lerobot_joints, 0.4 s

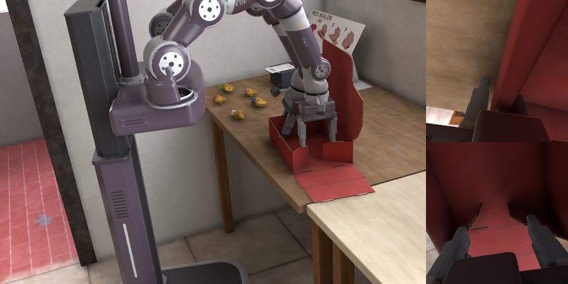R joints -13 45 26 85 1 23 -81, 463 -97 86, 0 0 -100, 100 6 0, 80. L joints -10 57 32 68 1 46 14, 407 124 31, -37 5 -93, 7 -99 -8, 24. Torso joints 771. Base. Camera 122 -1425 754, 2 90 -43, 99 -8 -11
{"right_j1.pos": -12.7, "right_j2.pos": 45.0, "right_j3.pos": 26.2, "right_j4.pos": 85.5, "right_j5.pos": 0.7, "right_j6.pos": 23.4, "right_j7.pos": -81.3, "right_grip.pos": 85, "left_j1.pos": -10.2, "left_j2.pos": 56.7, "left_j3.pos": 31.5, "left_j4.pos": 67.7, "left_j5.pos": 1.0, "left_j6.pos": 46.0, "left_j7.pos": 14.4, "left_grip.pos": 26, "t1.pos": 770.7, "forward.pos": 0.0, "left.pos": 0.0, "turn_left.pos": 0.0}

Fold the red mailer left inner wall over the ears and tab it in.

{"right_j1.pos": -12.5, "right_j2.pos": 46.1, "right_j3.pos": 26.2, "right_j4.pos": 84.7, "right_j5.pos": 1.0, "right_j6.pos": 23.6, "right_j7.pos": -81.6, "right_grip.pos": 86, "left_j1.pos": -10.1, "left_j2.pos": 56.7, "left_j3.pos": 31.4, "left_j4.pos": 67.6, "left_j5.pos": 1.0, "left_j6.pos": 46.3, "left_j7.pos": 14.3, "left_grip.pos": 0, "t1.pos": 770.2, "forward.pos": 0.0, "left.pos": 0.0, "turn_left.pos": 0.0}
